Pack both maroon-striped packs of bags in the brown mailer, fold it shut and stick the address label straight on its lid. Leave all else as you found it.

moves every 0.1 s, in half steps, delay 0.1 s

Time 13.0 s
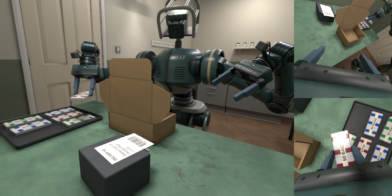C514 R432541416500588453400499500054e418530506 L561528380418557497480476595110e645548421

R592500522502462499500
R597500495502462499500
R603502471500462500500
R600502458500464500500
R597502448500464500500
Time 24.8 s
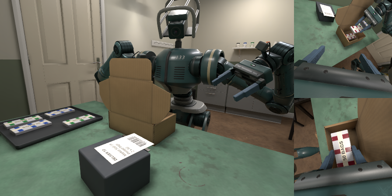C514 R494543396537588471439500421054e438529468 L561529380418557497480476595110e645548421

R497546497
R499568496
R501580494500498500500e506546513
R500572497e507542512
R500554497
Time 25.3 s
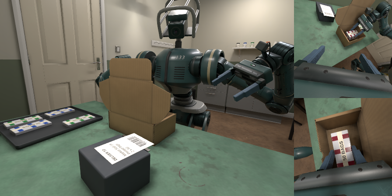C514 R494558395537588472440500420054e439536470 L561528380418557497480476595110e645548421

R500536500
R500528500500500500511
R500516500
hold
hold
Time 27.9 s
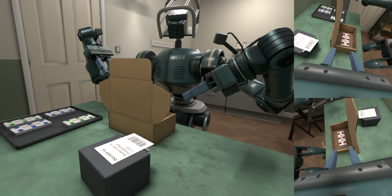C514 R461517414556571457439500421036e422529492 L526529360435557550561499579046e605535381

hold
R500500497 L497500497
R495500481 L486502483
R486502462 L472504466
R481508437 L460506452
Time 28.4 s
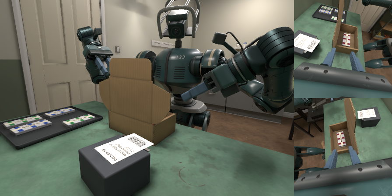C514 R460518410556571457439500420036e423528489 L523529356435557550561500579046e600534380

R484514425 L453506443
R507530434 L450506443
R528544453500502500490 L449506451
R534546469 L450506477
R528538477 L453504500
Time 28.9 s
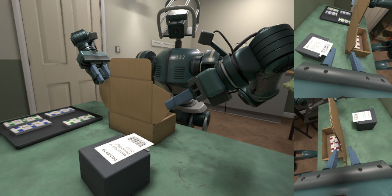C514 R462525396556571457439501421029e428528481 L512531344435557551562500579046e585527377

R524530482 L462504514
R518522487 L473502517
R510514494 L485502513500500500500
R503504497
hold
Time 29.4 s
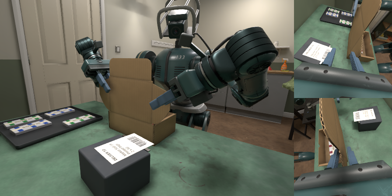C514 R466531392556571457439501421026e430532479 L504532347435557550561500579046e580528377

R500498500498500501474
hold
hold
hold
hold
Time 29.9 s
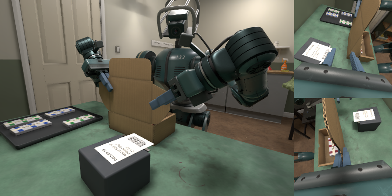C514 R466531392556571457439500421003e430532479 L504532347435557550561500579046e580528377

hold
L503500503
L509500514
L516500526
L520500533
L518500537
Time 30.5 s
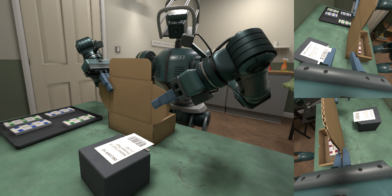C514 R466531392556571457439500421002e430532479 L506532350435557550561500579046e583530377

L512500542
L504500549
L491500552
L479500549
L469500544
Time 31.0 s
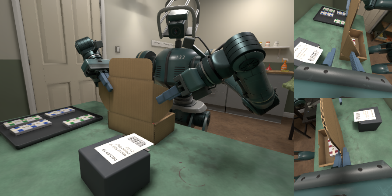C514 R466531392556571457440500420003e430532479 L508531361435557550561500579046e592536379

L464500535500500500496
L464500525
L466500518500500500491
R503500497500500500500 L469500513
L472500507500500500491
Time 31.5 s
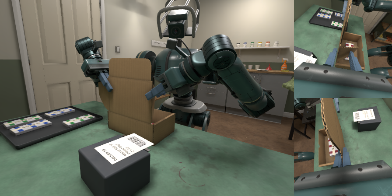C514 R466531392556571457439500421003e430532479 L500531370435558550561500579034e588538379

L477500504
R503500500 L482500500
hold
hold
hold
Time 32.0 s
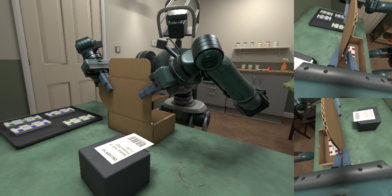C514 R466531392556571457439500421002e430532479 L495531371436558550562500579025e584537379

L498500501501500502475
hold
hold
hold
L500500500
hold
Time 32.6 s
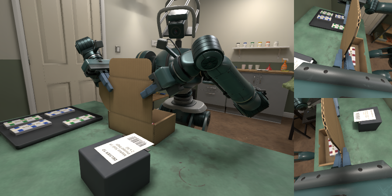C514 R466531392556571457439500420002e430532479 L494531371435557551562500579007e584537379

hold
hold
R500500500500500500533
hold
hold
hold
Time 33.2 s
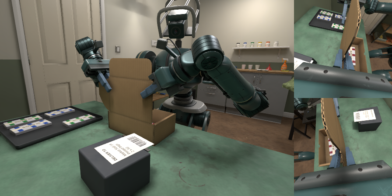C514 R466531392556571457439500420022e430532479 L494531371435557551562500579007e584537379

hold
hold
R491502508
R475502523
R460500539
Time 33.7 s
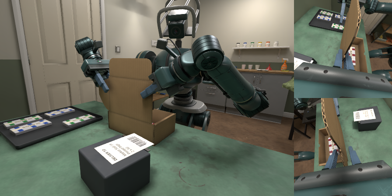C514 R465531393556571457439500420035e430532479 L494531371435557551562500579007e584537379

R450500549
R465502555500502500500
R494502555500504500500
R527500542503506500500
R546500527504508502500
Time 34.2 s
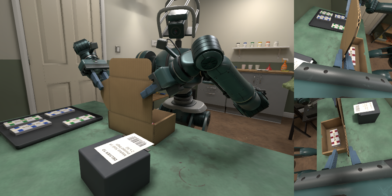C514 R459531407554571455437500423036e424535493 L494531371436557552563500578007e584537379

R556500508503508503500e505508493
R562500490503506503500e512506474
R555504485501506502500 L501502504493496504500
R543510495501506502500 L509504514480496514500
R532514510501504502500 L514506523471496522500
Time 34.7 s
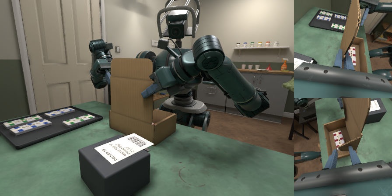C514 R472532407549573453432500427035e425536490 L495531371434557549562504578007e584538379

R524516516501504502500 L516508526470500523500
R518520519 L516510526470500523500
R517522517502504499500 L516514526470500523500e552534525
R517524517 L516516526470502523500
R514524517501502502500 L515518524470502523500
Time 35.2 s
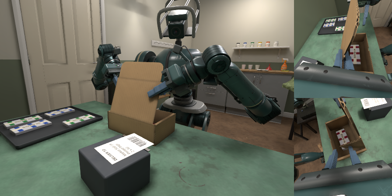C514 R477537412547574453429500430035e425539492 L500533377421553532556539573007e599545384

R513526515501504502500 L516520523471502524500
R512528514 L516522523472502523500
R497524515501504502500 L514522520473500520500
R474516522503508503500 L513522518474500519500
R463486521503512503464 L510518515479500515500
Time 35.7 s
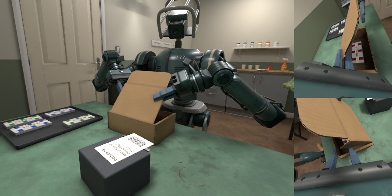C514 R479543416544576452426500433036e425542497 L504538382411542519544568558007e612552392

R462444511505516503500 L506512510486502509500
R475410498505518503500 L504508505494502505500
R494398484507518505500
R527416470507518505500 L501504502498500501500
R562448453505516503500
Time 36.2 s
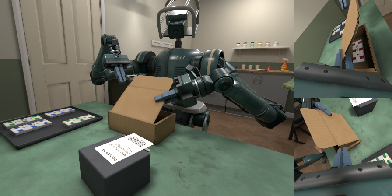C514 R473525416534579449417500445001e422531494 L505539384408537516540577551007e617555397

R586478444504514505500
R596490440504512505500
R592494444503512503500
R589496447501512502500
R577502464501510502500
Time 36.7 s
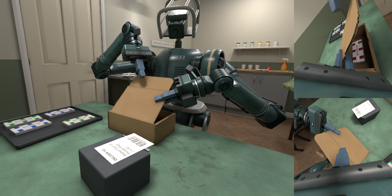C514 R496520402525582449411500455000e433519471 L505540384408537515539577550007e617555397

R559514493
R540528514500502500500
R528540524e503532500
R518548521 L502504499
R512556514 L502502499500500503500
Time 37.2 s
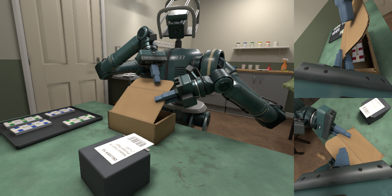C514 R508526402523583448409500459000e441519463 L505540384409537516540577550007e618555397

R502562506 L500500497500498503500
R493564495 L500498500501498504500
R487560487 L500496500501498504500
R483552483 L501496502499498506500
R486540486
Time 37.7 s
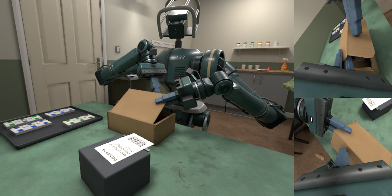C514 R508538401524582447409500458000e439528466 L505542384408536513538580546008e619556399

hold
hold
hold
R495512497
hold
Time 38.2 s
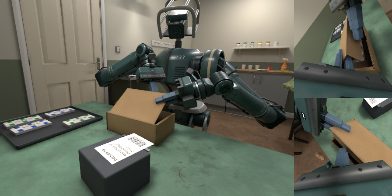C514 R507541400524582448409500458000e439530467 L505541384407535512537580547007e619556399

hold
R495506497501500502500 L502500506501504502500
R496514498501496502500 L504504507497504505500
R494526499501490502500 L505508509492502509500
R496530501501490502500 L506512510488502510500
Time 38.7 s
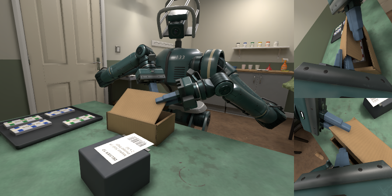C514 R507543400525583449410500456000e439530467 L505542384406533512535582545007e620557400

R498528504501492502500 L506512510488502510500
R501524507 L506514510486504512500
R502520509 L505516509486504512500
R502514509 L505516509488502510500
R501506507 L505514509489502509500
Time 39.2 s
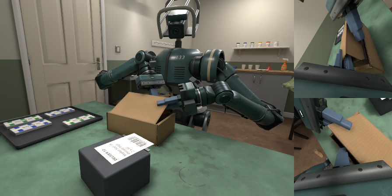C514 R508549402527583451413500451000e438534470 L507544386403524509526591534007e623561406

R497486503 L504512507494502505500
R492464499
R489444496 L501508504499502498500
R484436493
R472446482
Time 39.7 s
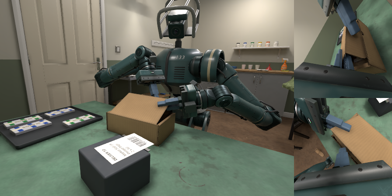C514 R508542404527583452413500451000e438531469 L507545386402520506521593530007e624563409

R461464472497502500500
R460490468
R466510471
R479520484500500500500
R493520495 L501506502502502499510
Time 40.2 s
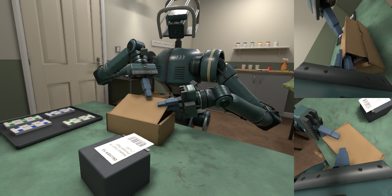C514 R499539397527583451412500452000e436528470 L507545386402521507522593529007e624563409

R500512500
hold
hold
L501502502500500500511
L511504501
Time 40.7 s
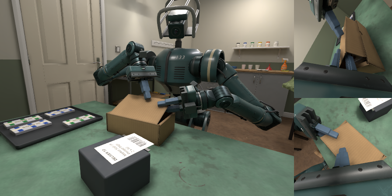C514 R499540397527583451413500452000e436529470 L507546387403521508523593530021e624563409

L527504501
L546498498
L557490494
L562480487e534488529
R500506500 L559472480500502500514
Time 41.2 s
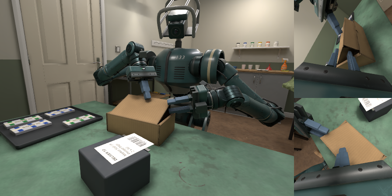C514 R499540397527583451412500452000e436529470 L520544385403521508523593530028e633560416

R503520503 L548460460
R505534509 L531454440502504499500
R506540510 L497468424502508499500
R506538510 L468488415502510499500
R505534506 L453502412503512497500
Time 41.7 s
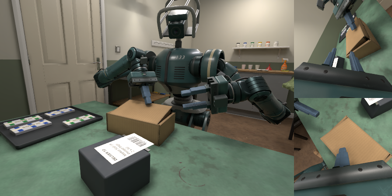C514 R500546399527583451412500452000e435532472 L524536371403521513524592529042e632556410

R504530505 L449504415503512497500
R503524503 L447504414503512500500
R501520502 L447506414503510500500
L450506422502510499500
R501510502 L455506428503510497500
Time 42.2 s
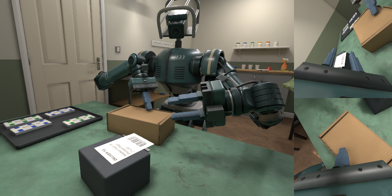C514 R501551399527582450412500452000e435536474 L511537349405522525528591529042e609553391

R498494501 L466506447
R496478501 L477504467502502499500
R472464497 L490502482
R446462495 L496500495499500498500
R424468493
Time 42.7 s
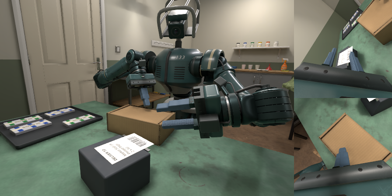C514 R497546399527583451412500452000e434533474 L505537339407522529531591529042e593547384

R413476492e474494532
R414480491
R425484492
R446486495
R465492498
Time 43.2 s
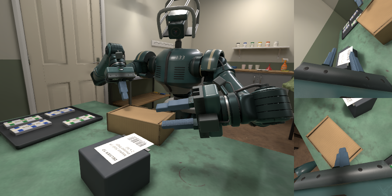C514 R475540397527583451412500452000e427530482 L504537339407523529531591529042e593548384

R483496498
hold
hold
hold
L496518501
L491536502
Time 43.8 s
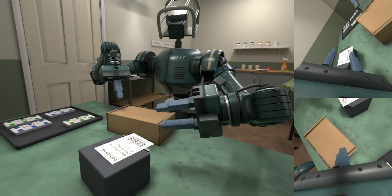C514 R473540397527583451412500452000e427530483 L504537339407523529531591529042e593548384

L487552506
L484556506
L479552500
L477536491
L476516484
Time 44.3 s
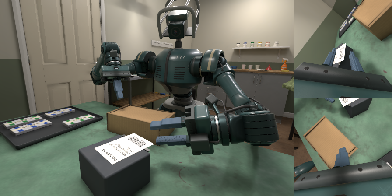C514 R473540397527583451412500452000e427530482 L501550340407523529531591529042e591552386

L476500481
L479492481
L484490484500498500500
hold
L499498498
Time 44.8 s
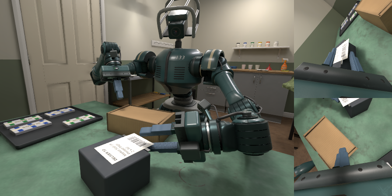C514 R473540397527583451412500452000e427530482 L495550335407522529531591529042e583549384

hold
L500500500500500500460
L500500500500500500460
L500500500500500500462
hold
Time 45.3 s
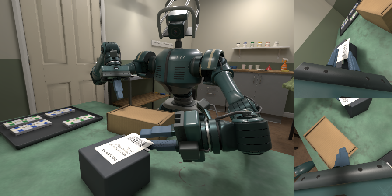C514 R473540397527583451412500452000e427530482 L495550335407523529531591529025e583549384

hold
hold
hold
L500500500
hold
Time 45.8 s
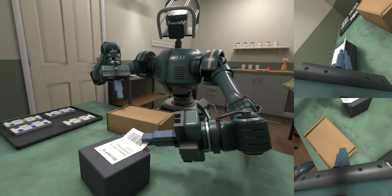C514 R473540397527583451412500452000e427530482 L495550335407522529531591529000e583549384

hold
L497482497
L495466494
L489454491
L488450489
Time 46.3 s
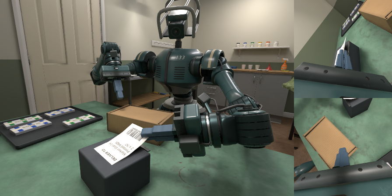C514 R473540397527583451412500452000e427530482 L494546334407523529531591529000e582547383

L489440491
L493438495
L497442518500496500500
L502452546500492500500
L508478575500490500500
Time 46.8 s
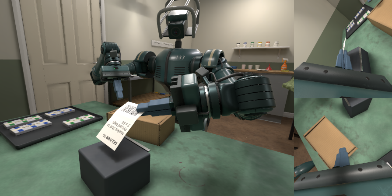C514 R473540397527583451412500452000e427530482 L492531336406523527531590530000e581540380

L509500592501488502500
L509512602501486502500e577556540
L509512602500486500500
L511512603498488501500
L511512603500488503500
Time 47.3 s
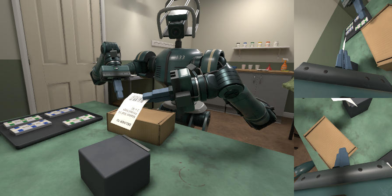C514 R473540397527583451412500452000e427530483 L495531360404523514527590533000e600553388

L509512602500488500500
L509512602502488499500
L509510594500488500500e539506525
L508510584500490500500
L504506561501492502500
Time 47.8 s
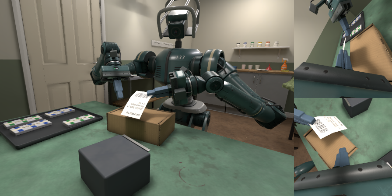C514 R473540397527583451412500452000e427530483 L497534386403523502522591536000e616555396

L504504539
L501502517500498500500
hold
hold
L500500500
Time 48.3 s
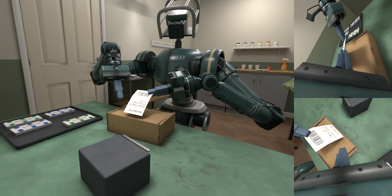C514 R473540397527583451412500452000e427530483 L498535393402522499520591537000e618558399

R503502497 L501502502
R514506488500498500500 L501518507
R529510476500496500500 L503534513500498500500
R540514467500494500500 L506542516
R545514463500494500500 L507538515
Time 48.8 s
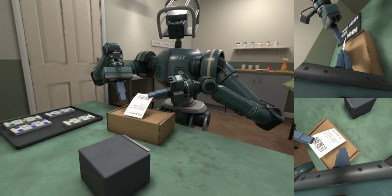C514 R477541394528583452413500450000e429530480 L498539395403522498520591537000e619559401

R546516462500494500500 L506534513
R546516464500494500500 L505530512
R532518473500496500500 L505526509500498500500
R521520482500496500500 L505522509
R511524491 L502512506
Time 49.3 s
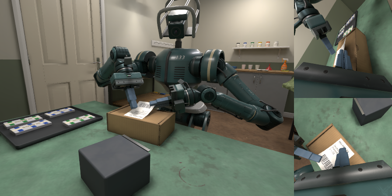C514 R487546385530583453416500446000e436530470 L500548398403522498520591537000e623562407

R505526496
R500524500 L500500500
R498520501
R498514501
hold
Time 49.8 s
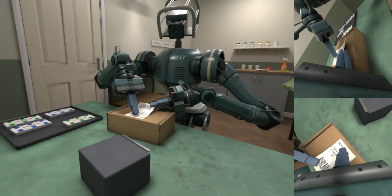C514 R488550384531582453417500445000e437533470 L500549399403522497520591537000e624562408

hold
L500500500502500499512
hold
hold
hold
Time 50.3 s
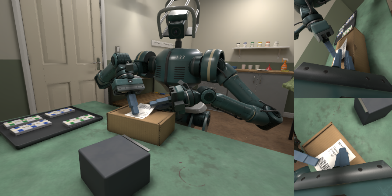C514 R488550384531582453417500445000e437533470 L500549399403523498520591537012e624562408

L509500498
L526496499
R501506502 L538492502
R502496506 L544490503
R510490518 L547482487500498500540
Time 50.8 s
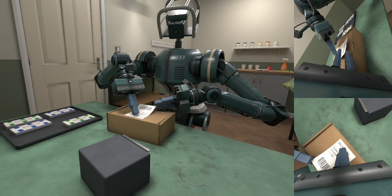C514 R489550385531583453417500445000e437533470 L508547399403523498520590537012e633554409

R518488534 L546472464500494500540
R521496537 L547464447500492500540
R516506531 L548458436500490500540
R510514518500500500500 L539462444500492500540
R505518506 L529472460498494501538
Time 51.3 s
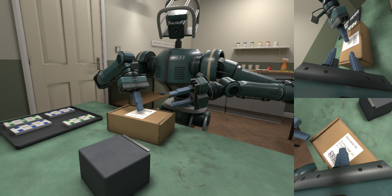C514 R493550392531583453416500445000e435534473 L519539387403523492518590539046e644534408

R500516500 L518484475
R500514500
R501508502 L500500497
R501496504
R508490516
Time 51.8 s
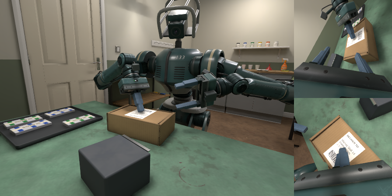C514 R493551392531583453416500445000e435535474 L522536383403522490517591538080e646535411

R520488533
R522496539
R517506530
R510514518
R504518507
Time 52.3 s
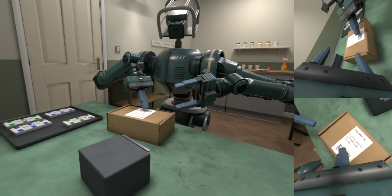C514 R497550400531583453416500445000e433535475 L522536383403522490517591538080e646535411

R500516500
hold
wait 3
L499500498
hold
hold
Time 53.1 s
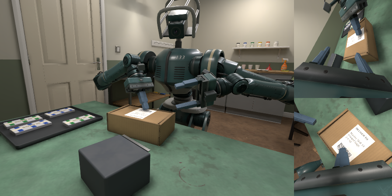C514 R497551400531582453416500445000e433536476 L522536383403522490517591538080e646535411

L500502497
hold
hold
R497492500 L499500498
R493472501503500500540
